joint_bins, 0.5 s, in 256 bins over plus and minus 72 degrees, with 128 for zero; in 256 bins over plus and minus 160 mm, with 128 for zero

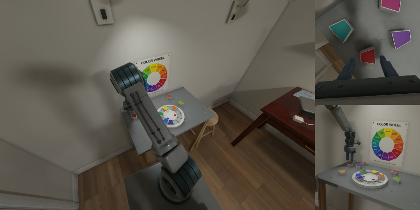R joints -17 46 -15 96 17 40 11, 602 63 54, 0 0 -100, -30 -95 0, 60. Torso joints 538. Base. Camera -3 118 750, 63 -28 -72, -40 -92 0

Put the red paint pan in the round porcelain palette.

127 133 127 128 132 124 125 139 128 128 128 128
